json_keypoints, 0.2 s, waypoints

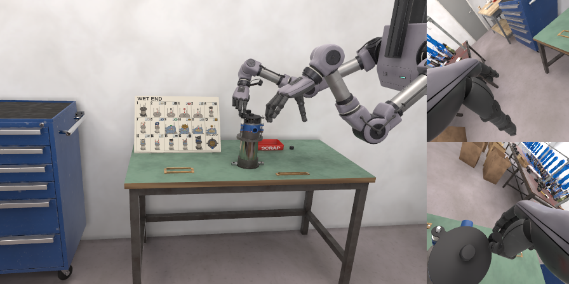R 632 -316 288, 0 0 -100, 30 95 0, 20, tips 15 30 124, 22 65 125, 5 65 125, -11 41 64, -27 38 57. L 590 285 412, 0 0 -100, -100 0 0, 96, tips 15 12 123, 26 -105 124, 5 -106 125, -16 -106 122, -40 -102 103. Base. Camera 900 1314 653, -7 -95 -30, -100 6 4
{"right": {"points": [632.1, -316.2, 407.7, 626.3, -335.4, 287.7, 638.2, -297.2, 287.6], "thumb": [15.4, 29.7, 124.2], "index": [22.1, 64.8, 125.1], "middle": [5.0, 64.5, 124.8], "ring": [-11.4, 40.5, 63.7], "little": [-27.1, 37.9, 57.3]}, "left": {"points": [590.1, 284.8, 532.5, 532.2, 284.9, 412.4, 648.2, 284.8, 412.5], "thumb": [15.0, 12.0, 123.1], "index": [25.9, -105.5, 124.4], "middle": [5.0, -106.2, 125.3], "ring": [-16.1, -106.3, 121.7], "little": [-39.7, -102.0, 103.2]}, "base": [0.0, 0.0, 0.000]}

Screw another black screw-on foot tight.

{"right": {"points": [631.7, -315.1, 407.6, 624.2, -325.1, 287.6, 639.7, -305.5, 287.7], "thumb": [15.8, 37.6, 122.2], "index": [21.1, 59.5, 123.9], "middle": [5.0, 61.4, 124.0], "ring": [-11.4, 40.5, 60.8], "little": [-27.1, 37.9, 56.2]}, "left": {"points": [589.8, 285.1, 532.4, 531.8, 285.1, 412.4, 647.8, 285.1, 412.3], "index": [25.9, -105.4, 124.4]}}
